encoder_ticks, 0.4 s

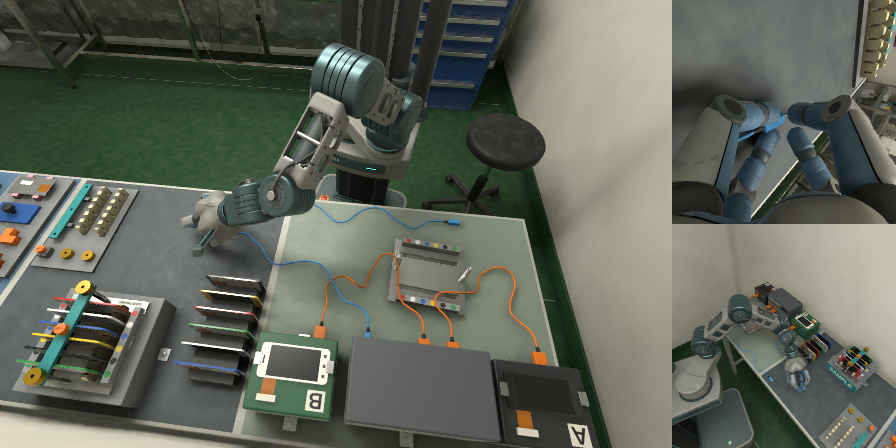R joints -48 65 38 96 50 23 93, 525 -231 26, -5 -72 -69, -75 -43 51, 18, tips 0 -19 158, 18 0 158, 0 18 158, -19 0 158. Torso joints 518. Base. Camera 822 217 689, -51 -18 -84, -34 94 0
1497,2784,2485,3140,2617,2309,3112,18,0,-19,158,18,0,158,0,18,158,-19,0,158,518,0,0,2048

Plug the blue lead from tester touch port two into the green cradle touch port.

1498,2780,2471,3139,2623,2321,3100,0,0,9,140,-21,0,129,0,-19,130,19,0,129,518,0,0,2048
